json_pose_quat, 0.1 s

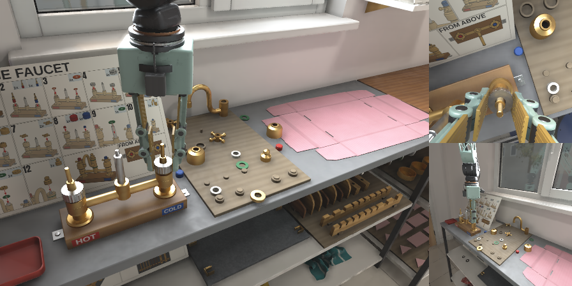R 615 438 902, 0 0 -100, -45 -89 0, 37. Camera 109 617 1303, 71 -42 -56, -48 -87 5
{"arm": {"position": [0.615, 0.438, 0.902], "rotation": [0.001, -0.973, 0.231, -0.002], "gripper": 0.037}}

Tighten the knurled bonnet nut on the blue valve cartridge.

{"arm": {"position": [0.615, 0.438, 0.901], "rotation": [0.001, -0.915, 0.404, -0.002], "gripper": 0.027}}
